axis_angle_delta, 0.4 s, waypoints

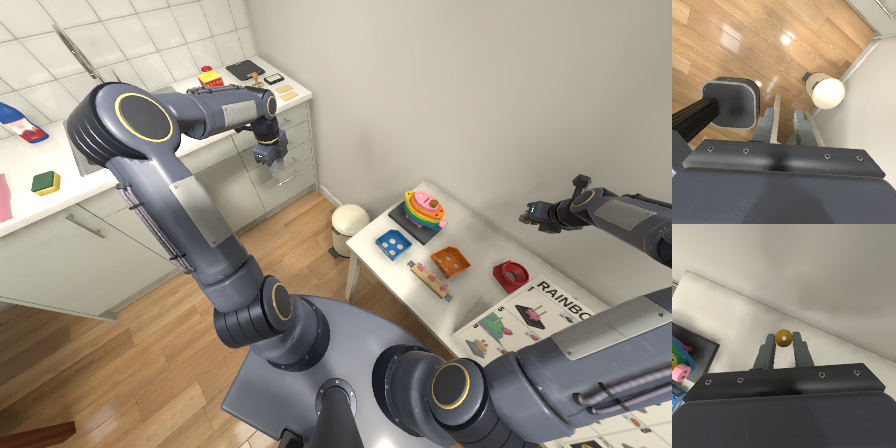R 607 -389 173, 48 0 -88, 2 -100 1, 24. L 469 400 220, 0 0 -100, 100 0 0, 29. Base. Camera 37 26 749, 49 20 -85, 37 -93 0

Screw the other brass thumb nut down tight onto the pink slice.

right position: 0.2 7.9 1.3; rotation: 0.01 0.00 1.00 31.0; gripper: 0.0
left position: 0.0 0.0 0.0
base: 0.0 0.0 0.0
